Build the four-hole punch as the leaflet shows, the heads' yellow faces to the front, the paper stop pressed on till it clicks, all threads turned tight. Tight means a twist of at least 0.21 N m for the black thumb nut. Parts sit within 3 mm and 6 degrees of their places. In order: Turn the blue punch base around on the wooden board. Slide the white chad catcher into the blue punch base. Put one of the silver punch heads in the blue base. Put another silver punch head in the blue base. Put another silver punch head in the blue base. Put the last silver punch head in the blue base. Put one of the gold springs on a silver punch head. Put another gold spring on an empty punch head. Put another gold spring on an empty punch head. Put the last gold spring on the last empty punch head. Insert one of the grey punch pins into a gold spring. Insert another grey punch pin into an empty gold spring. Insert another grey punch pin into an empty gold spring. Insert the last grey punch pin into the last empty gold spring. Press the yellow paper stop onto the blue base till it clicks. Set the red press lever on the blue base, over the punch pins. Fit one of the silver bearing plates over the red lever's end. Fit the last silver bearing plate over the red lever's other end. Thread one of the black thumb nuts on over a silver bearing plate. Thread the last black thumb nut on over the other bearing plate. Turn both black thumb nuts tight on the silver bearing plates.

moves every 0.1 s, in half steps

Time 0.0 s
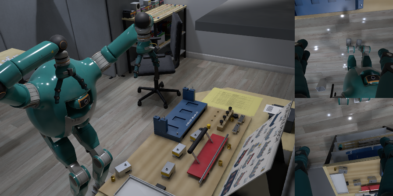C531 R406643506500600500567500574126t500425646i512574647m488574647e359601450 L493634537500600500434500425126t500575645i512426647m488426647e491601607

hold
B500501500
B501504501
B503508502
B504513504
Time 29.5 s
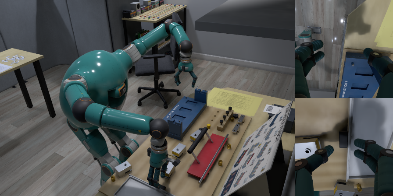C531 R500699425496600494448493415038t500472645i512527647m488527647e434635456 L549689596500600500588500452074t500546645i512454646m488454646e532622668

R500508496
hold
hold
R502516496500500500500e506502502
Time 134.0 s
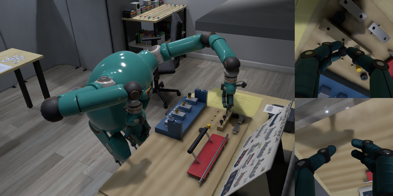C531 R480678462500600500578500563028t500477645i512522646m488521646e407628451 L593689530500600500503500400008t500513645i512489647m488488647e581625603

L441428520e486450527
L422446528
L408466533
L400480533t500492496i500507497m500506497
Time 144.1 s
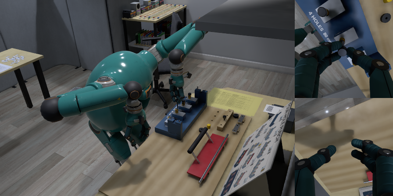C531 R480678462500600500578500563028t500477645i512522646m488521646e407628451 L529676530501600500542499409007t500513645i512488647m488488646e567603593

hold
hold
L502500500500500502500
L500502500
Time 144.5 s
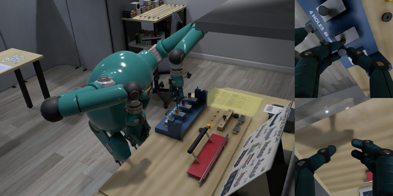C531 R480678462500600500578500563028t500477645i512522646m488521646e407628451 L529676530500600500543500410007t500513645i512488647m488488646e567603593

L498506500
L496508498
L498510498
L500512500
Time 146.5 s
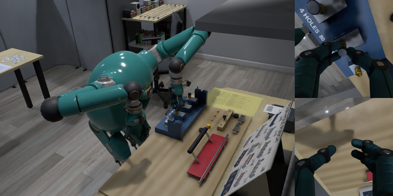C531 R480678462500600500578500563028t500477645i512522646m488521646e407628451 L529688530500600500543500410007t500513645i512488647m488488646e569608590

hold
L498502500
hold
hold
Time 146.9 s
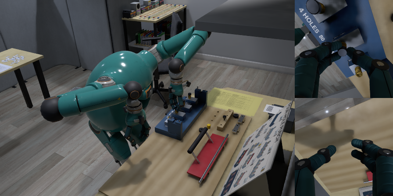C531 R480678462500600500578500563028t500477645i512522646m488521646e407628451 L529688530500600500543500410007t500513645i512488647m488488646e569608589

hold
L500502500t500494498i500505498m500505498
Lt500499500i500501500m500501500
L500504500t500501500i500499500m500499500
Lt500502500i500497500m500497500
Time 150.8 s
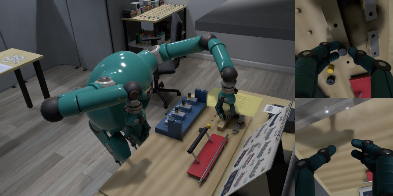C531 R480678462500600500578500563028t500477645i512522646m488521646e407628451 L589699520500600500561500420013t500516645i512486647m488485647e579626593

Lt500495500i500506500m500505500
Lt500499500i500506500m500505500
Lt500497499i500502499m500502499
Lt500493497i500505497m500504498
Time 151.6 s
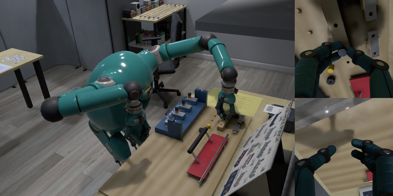C531 R480678462500600500578500563028t500477645i512522646m488521646e407628451 L589698520500600500561500420007t500513645i512489646m488488646e579626593

L498444500
L484424499
L466418496
L443428494
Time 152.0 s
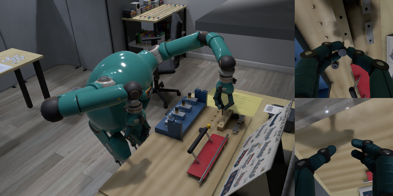C531 R480678462500600500578500563028t500477645i512522646m488521646e407628451 L584682520500600500561500420007t500513645i512489646m488488646e577619594

L423448494
L409464493e477460492
L405476491
L403486491
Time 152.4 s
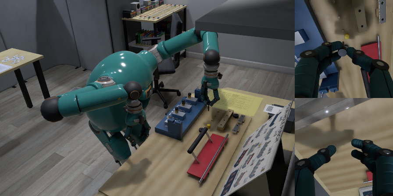C531 R480678462500600500578500563028t500477645i512522646m488521646e407628451 L565675518500600500560500420007t500513645i512489646m488488646e572611593

L401494491
L401498491
L401498491
L401500491
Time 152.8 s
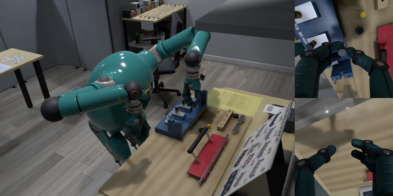C531 R480678462500600500578500563028t500477645i512522646m488521646e407628451 L543674516500600500560500420007t500513645i512489646m488488646e567607587

L403500491
L403500491e463480463
L407502491e459480461
L425508493
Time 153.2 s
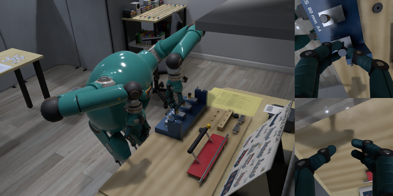C531 R480678462500600500578500563028t500477645i512522646m488521646e407628451 L523675514500600500560500420007t500513645i512489646m488488646e559603579

L450512496
L476508498
hold
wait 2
L500502500
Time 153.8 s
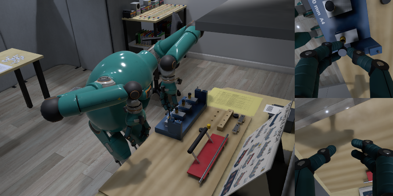C531 R480678462500600500578500563028t500477645i512522646m488521646e407628451 L518676513500600500560500420007t500513645i512489646m488488646e557602576

L496504498
L494506498
L496508498
L500510500
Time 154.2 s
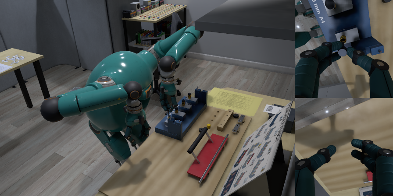C531 R480678462500600500578500563028t500477645i512522646m488521646e407628451 L517677513500600500560500420007t500513645i512489646m488488646e556603575

L500512502
L500512502
L500510500
L500510500
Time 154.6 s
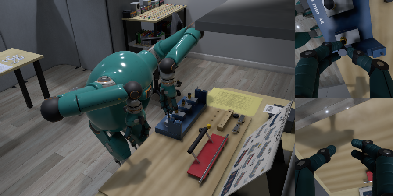C531 R480678462500600500578500563028t500477645i512522646m488521646e407628451 L517680513500600500560500420007t500513645i512489646m488488646e557604575

L500510500
L500510500
L500510500
L500510500
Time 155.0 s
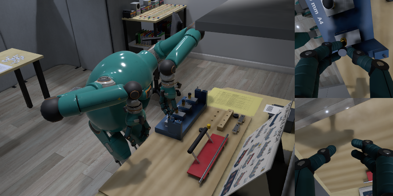C531 R480678462500600500578500563028t500477645i512522646m488521646e407628451 L517682513500600500560500420007t500513645i512489646m488488646e557605574

L500510500
L500510500
L500512500
L500512500
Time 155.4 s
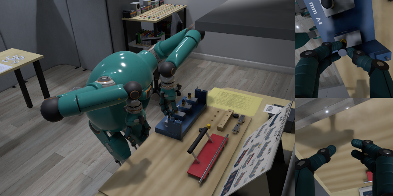C531 R480678462500600500578500563028t500477645i512522646m488521646e407628451 L517684513500600500560500420007t500513645i512489646m488488646e557606573

L500510500
L500510500
L500510500
L500510500
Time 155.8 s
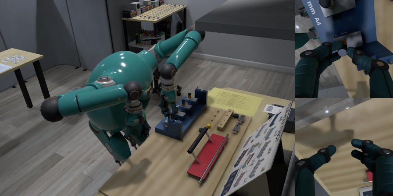C531 R480678462500600500578500563028t500477645i512522646m488521646e407628451 L517687513500600500560500420007t500513645i512489646m488488646e558607573

L500510500
L500508500
hold
hold
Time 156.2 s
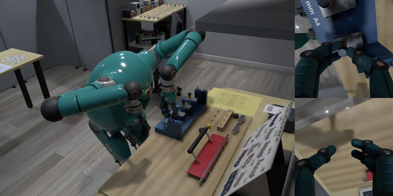C531 R480678462500600500578500563028t500477645i512522646m488521646e407628451 L517688513500600500560500420007t500513645i512489646m488488646e558607572

L500504500t500495498i500504499m500504498
Lt500500501i500501500m500501500
Lt500502500i500498500m500498500
Lt500503500i500497500m500497500
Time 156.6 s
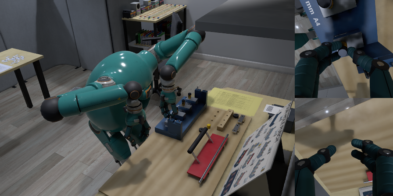C531 R480678463500600500578500563028t500477645i512522646m488521646e407628451 L517688513500600500560500420010t500515646i512488647m488487646e558607572

Lt500503499i500496500m500496500
L500498500t500508500i500490500m500492500
L500476500t500508500i500490500m500492500
L504454500500498500500i500492500
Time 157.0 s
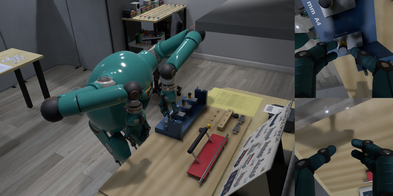C531 R480678462500600500578500563028t500477645i512522646m488521646e407628451 L517685513500600500560500420026t500522645i512479647m488479646e558607573

L520454501500492500500
L540470501500486500500i500499500
L566498501500476500500
L586522502500470500500e528512528
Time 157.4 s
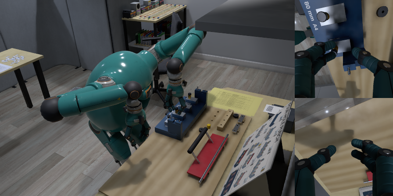C531 R480678462500600500578500563028t500477645i512522646m488521646e407628451 L528681514500600500571500429030t500524645i512477647m488477646e560605578

L594536501500466500500e530518526
L594540501500466500500e530522522
L592542501500466500500
L594542501500468500500
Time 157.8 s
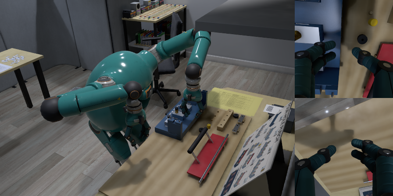C531 R480678462500600500578500563028t500477645i512522646m488521646e407628451 L548690514500600500586500449030t500524645i512477647m488477646e567610583

L592542501500468500500
L588540502500468500500
L574534501500474498500
L554524500500480498500
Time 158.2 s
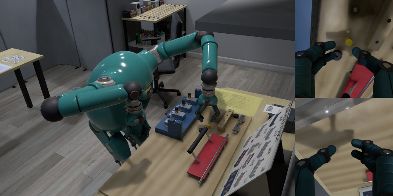C531 R480678462500600500578500563028t500477645i512522646m488521646e407628451 L566698514500600500595500468030t500524645i512477647m488477646e572616585

L530512502
hold
hold
L498500498
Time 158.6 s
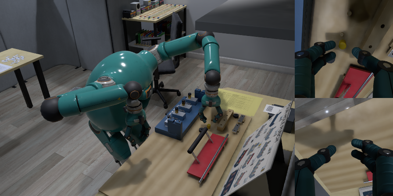C531 R480678462500600500578500563028t500477645i512522646m488521646e407628451 L568699515500600500596500471030t500524645i512477647m488477646e573618586

L498504498
L498518498
L498532498
L500536498
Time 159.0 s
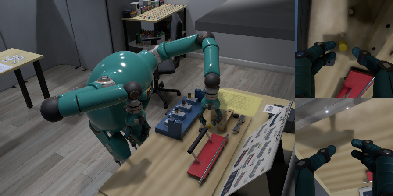C531 R480678462500600500578500563028t500477645i512522646m488521646e407628451 L568704514500600500596500471030t500524645i512477647m488477646e573620585

L500532500
L500518500
L500508500
hold
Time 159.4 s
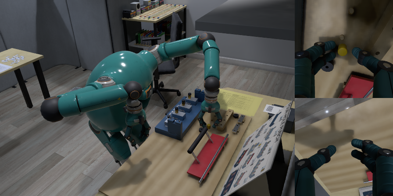C531 R480678462500600500578500563028t500477645i512522646m488521646e407628451 L568707514500600500596500471030t500524645i512477647m488477646e574622584

L500500500
Lt500496500i500504500m500504500
Lt500495500i500505500
Li500505500m500504500
Lt500495500i500505500m500505500
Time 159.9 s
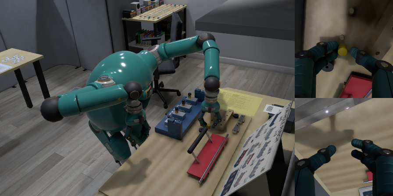C531 R480678462500600500578500563028t500477645i512522646m488521646e407628451 L568707514500600500596500471021t500519645i512481647m488481646e574622584

Lt500495500i500505500
Lt500495500i500505500m500504500
Lt500495500i500505500m500505500
Lt500495500i500505500
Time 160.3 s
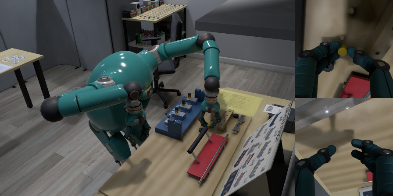C531 R480678462500600500578500563028t500477645i512522646m488521646e407628451 L568707514500600500596500471011t500514646i512486647m488486646e574622584

Lt500498500i500502500m500505500
Lt500501500i500500499m500505500
Lt500496498i500503498m500502499
Lt500492497i500506498m500503498
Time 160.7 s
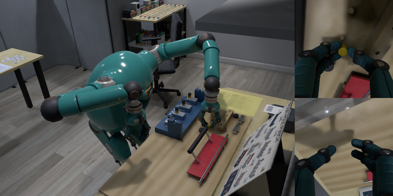C531 R480678462500600500578500563028t500477645i512522646m488521646e407628451 L568707514500600500596500471009t500514646i512487646m488488647e574622584

L500496500t500491496i500506498m500503498
L500472500t500492497m500504498
L500440500i500506498
L500414502t500494498m500505498
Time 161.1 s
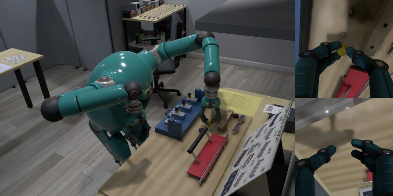C531 R480678462500600500578500563028t500477645i512522646m488521646e407628451 L568698514500600500596500471008t500512645i512487647m488487646e573619585

L499404508500504500500e486450525
L490408529500522500500
L480420554500542500500
L473442576500558500500
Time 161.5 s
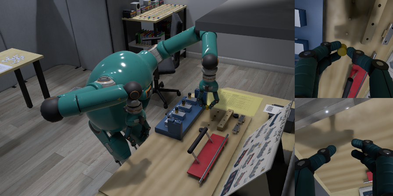C531 R480678462500600500578500563028t500477645i512522646m488521646e407628451 L565680522500600499587500451008t500513645i512487647m488488646e572609594

L470464588500568500500
L469480593502572500500t500492497i500507498m500506498
L469488593502574500500t500491497i500508498
L469494593502574502500t500491496i500508497m500507497e506502582
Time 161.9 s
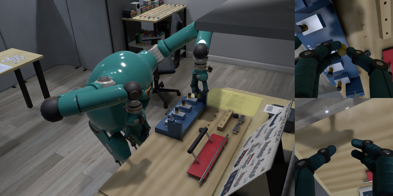C531 R480678462500600500578500563028t500477645i512522646m488521646e407628451 L559676542501600499550499413007t500512645i512487647m488488646e575608613

L469500595502574502500
L467502595500574500500
L469506593500574500500
L469512593502572502500
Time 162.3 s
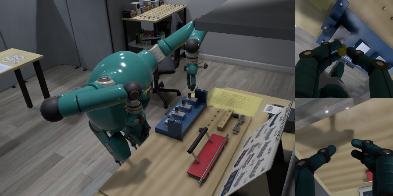C531 R480678462500600500578500563028t500477645i512522646m488521646e407628451 L552676562501600499497499400007t500512645i512488647m488488646e575611631

L470524588502570502500
L475546568500556500500e494526559
L483560545500538500500e498522534
L492548523502518502500e503514512
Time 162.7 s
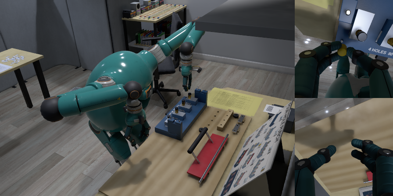C531 R480678463500600500578500563028t500477645i512522646m488521646e407628451 L547686575500600499462499408007t500512645i512488647m488488646e574616644

L498526506
L500514498
L494514496500502502500e491476489
L492514497e473440482
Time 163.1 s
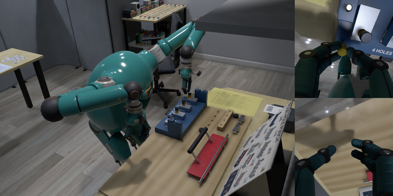C531 R480678463500600500578500563028t500477645i512522646m488521646e407628451 L547690575499600500460499408007t500512645i512488647m488488646e574615643

L498512498500500500500e459420483
L506510504500496498500e459428489
L506510504e473454490
L504510502e485472487
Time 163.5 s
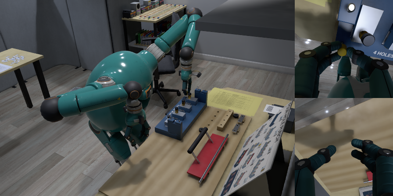C531 R480678462500600500578500563028t500477645i512522646m488521646e407628451 L547692575500600500462500408007t500512645i512488647m488488646e567601640

L502512500e491482489
Le494490494
hold
hold
hold
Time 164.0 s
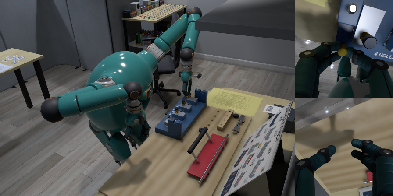C531 R480678463500600500578500563028t500477645i512522646m488521646e407628451 L548693575500600500462500408007t500512645i512488647m488488646e565599639

L500502500
L500504500
L500508498e499494492
L500510498e499492488
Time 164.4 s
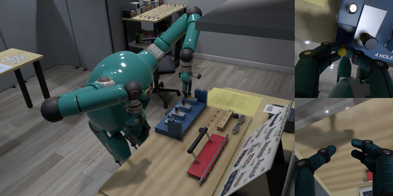C531 R480678462500600500578500563028t500477645i512522646m488521646e407628451 L548695575500600500462500408007t500512645i512488647m488488646e565599638

L500508498e499494490
L500508500e499496492
L500510500e499496492
L502510500e499496492
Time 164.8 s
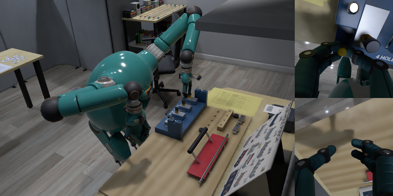C531 R480678462500600500578500563028t500477645i512522646m488521646e407628451 L548697575500600500462500408007t500512645i512488647m488488646e565598636

L502508500500500502500e499496492
L500508498t500493497m500505498
L500508498t500494498i500506498m500504499
hold
